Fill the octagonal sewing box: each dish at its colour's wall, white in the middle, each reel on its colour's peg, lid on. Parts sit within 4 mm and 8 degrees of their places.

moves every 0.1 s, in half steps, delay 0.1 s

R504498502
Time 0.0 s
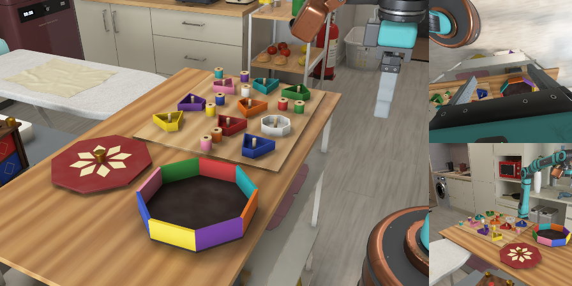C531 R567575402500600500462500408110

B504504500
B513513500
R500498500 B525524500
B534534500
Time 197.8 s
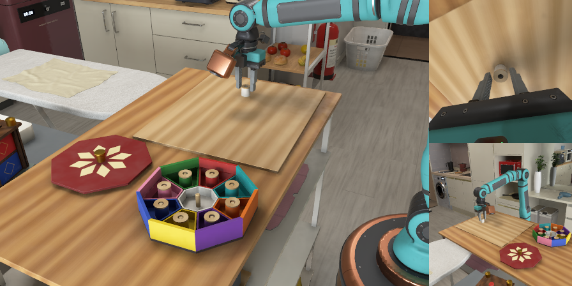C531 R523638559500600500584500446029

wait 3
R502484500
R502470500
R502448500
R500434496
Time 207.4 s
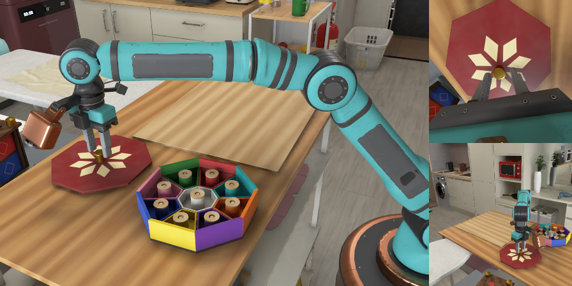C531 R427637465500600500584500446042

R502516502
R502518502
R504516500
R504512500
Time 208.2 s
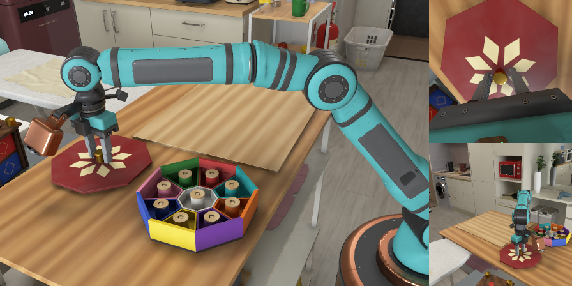C531 R427642466500600500584500446042

R502496502500500500460
R502496502500500500464
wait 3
R502482500
R504466500
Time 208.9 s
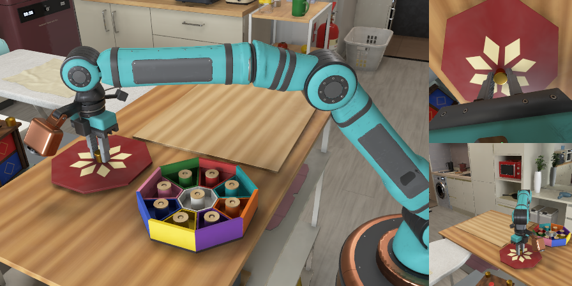C531 R427642466500600500584500446027

R506440498
R515420493
R538404474500498500500
R565400454
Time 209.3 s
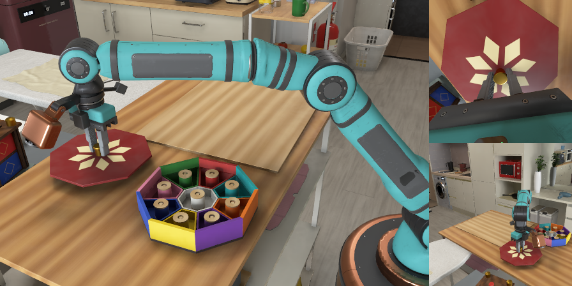C531 R427634465500600500584500446027

R597414432500496500500
R620436418
R632464409500494500500
R639482403
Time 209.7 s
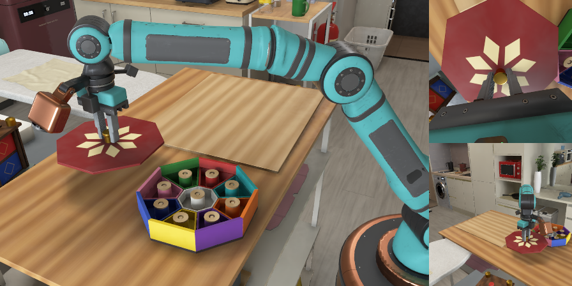C531 R444621453500600500585500448027

R641492401498494500500
R641494401
R643496401498496500500
R641496401498496500500
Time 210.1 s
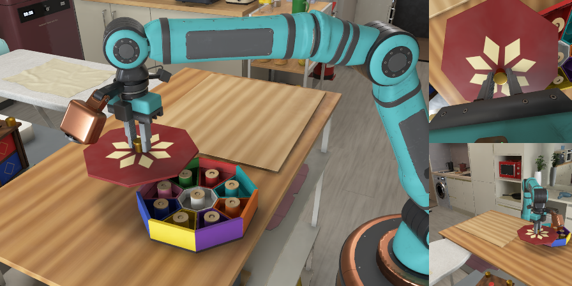C531 R462621439500600500587500450027

R635502407500496500500
R620506416500496500500
R595516434
R567522454
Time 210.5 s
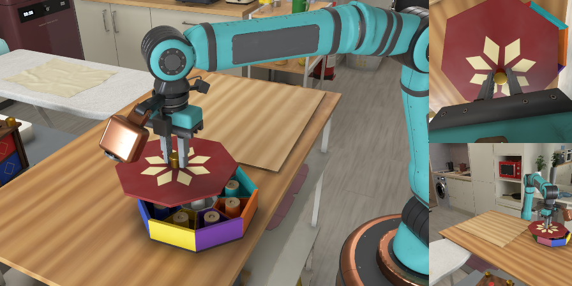C531 R482622425500600500588500452027

R540518475
R521510489
hold
hold
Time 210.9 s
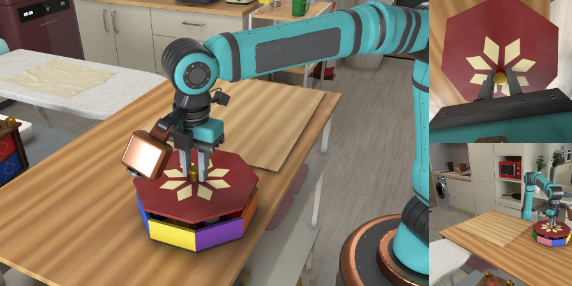C531 R488625420500600500588500452027

hold
hold
R515496493
R527496486
R544496479
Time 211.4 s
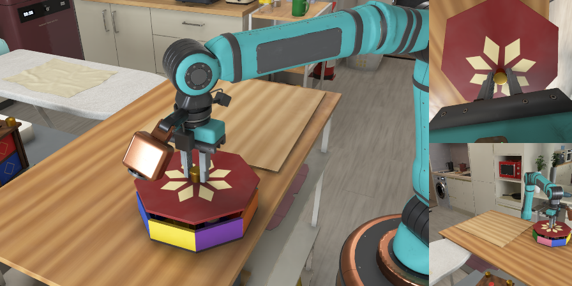C531 R489625420500600500588500452027

R552496473
R550496475
R542496479
R527494486
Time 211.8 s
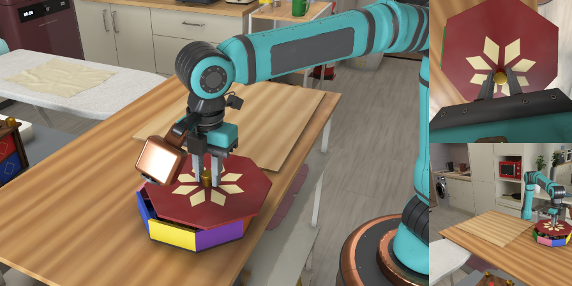C531 R496625416500600500588500452027

R517496493
R508496499
hold
hold
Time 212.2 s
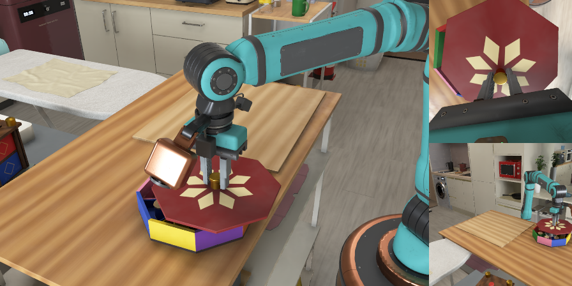C531 R498625415500600500588500452027

R485496509
R467496518
R452496525500498500500
R450496527
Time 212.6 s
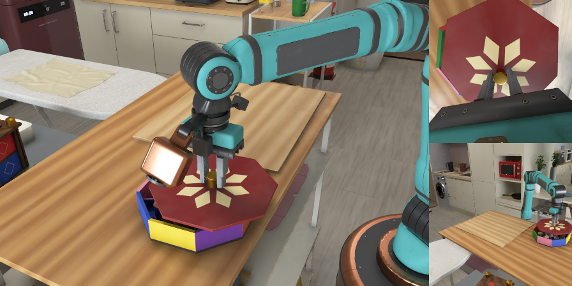C531 R493625417500600500588500452027

R465496520
hold
R494496506
hold
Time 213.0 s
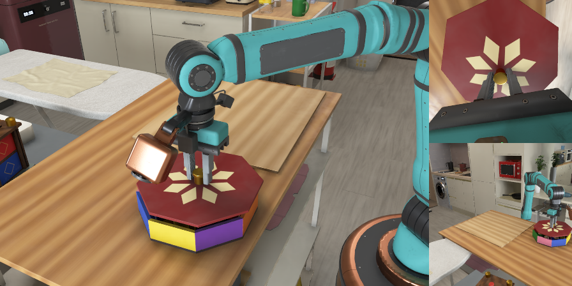C531 R490625419500600500588500453027

hold
hold
R520496493
R539496485
R562494472
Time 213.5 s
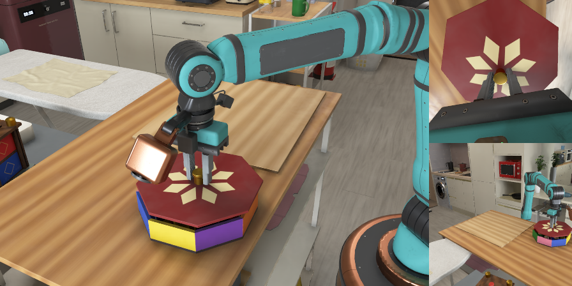C531 R491625418500600500588500453027

R574494467
R574494467
R564496472
R541496483
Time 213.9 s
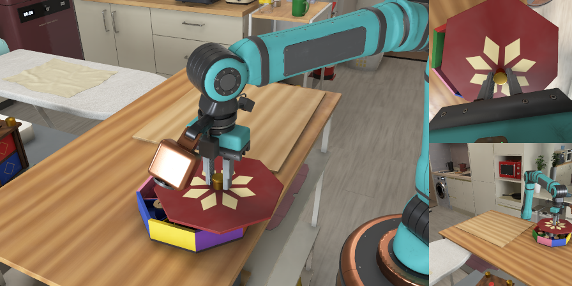C531 R502625413500600500588500453027

R523496492
hold
hold
hold
R487496509
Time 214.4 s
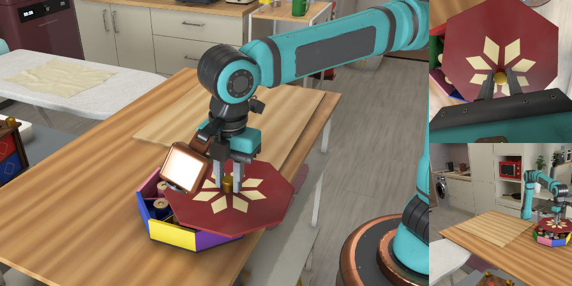C531 R504625412500600500588500453027

R467496520
R440496534500502500500
R423496543
R425496541
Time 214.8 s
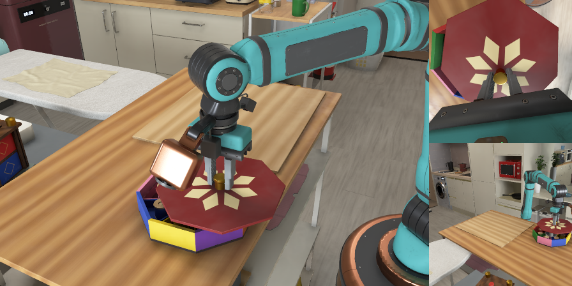C531 R497625415500600500588500452027

R437496536500502500500
R460496523
hold
hold
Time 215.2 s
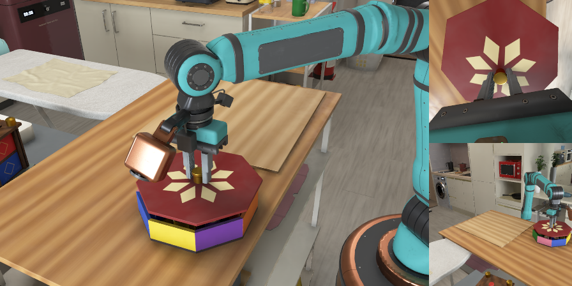C531 R489625420501600500587500452027

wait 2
R502506502
R502516502
R502522502
R502522500
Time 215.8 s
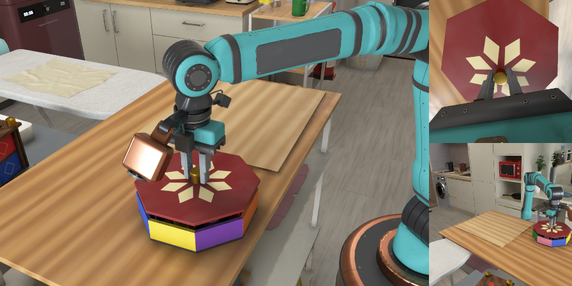C531 R489627420500600500587500452027

R502518500
R502514500
R502508502500500502500
R502506502
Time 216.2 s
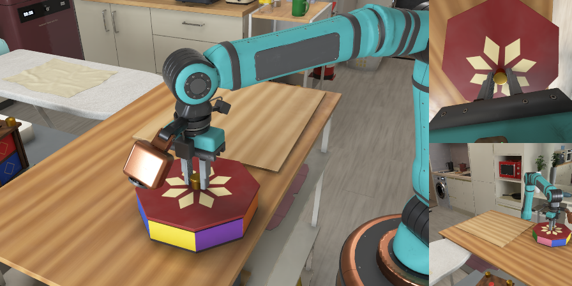C531 R488629420501600500588499452027

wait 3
R502502502
R502500502
hold
R500500502
R500502504
R500504504
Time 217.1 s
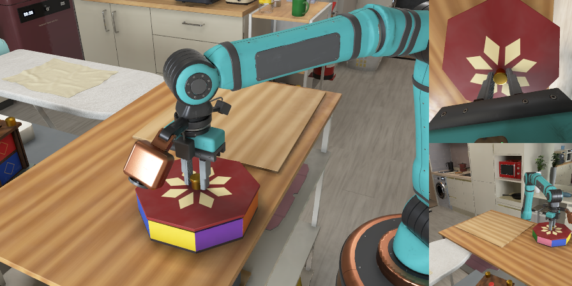C531 R488630420500600500587500452027

R504502502
hold
hold
hold
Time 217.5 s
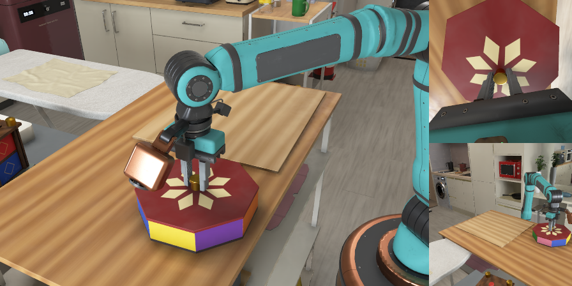C531 R488630420499600500588501452027

R502500500498500498513
hold
hold
hold
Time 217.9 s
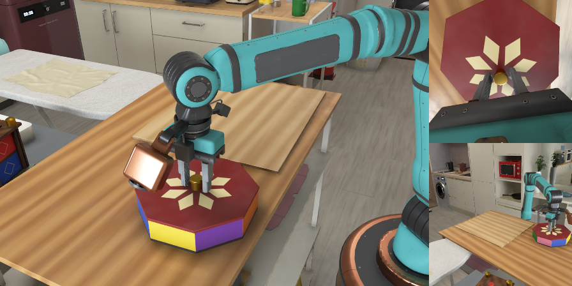C531 R488631420500600500588500452040

R504492502
R504474502
R504450502
R508416503
R516390505500500500540
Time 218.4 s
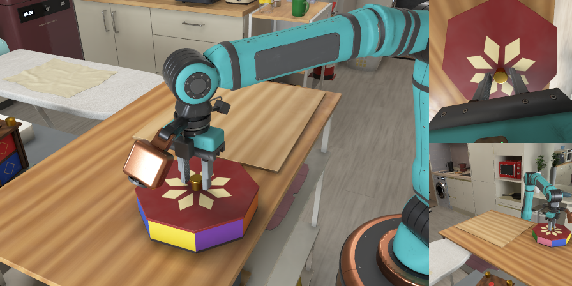C531 R488625421500600500588500452040

R539378515
R564380524
R590394534
R602410539
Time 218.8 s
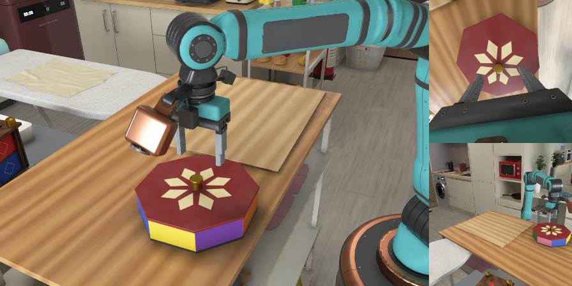C531 R494610423500600500588500452080

R594430534
R576448529
R549468517
hold
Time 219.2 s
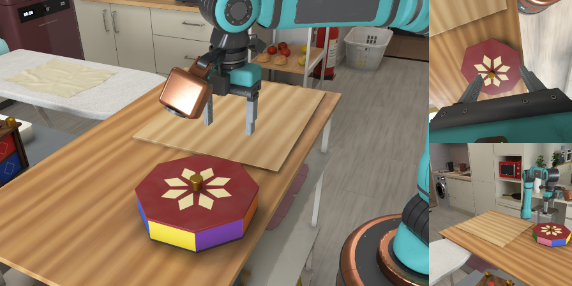C531 R507599428500600500588500452080

R512492505
hold
hold
hold
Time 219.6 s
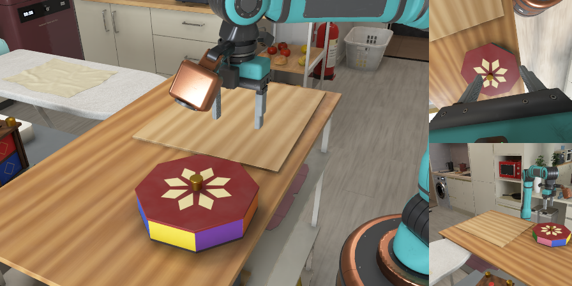C531 R509598428500600500588500452080

hold
hold
hold
hold
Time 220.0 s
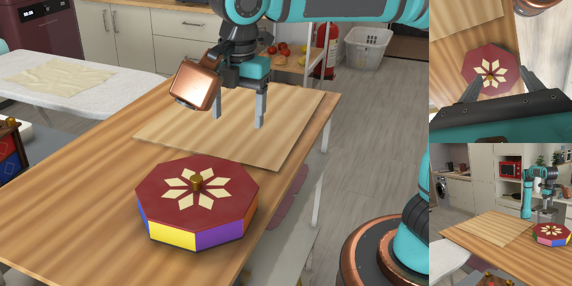C531 R509598428500600500588500452080

hold
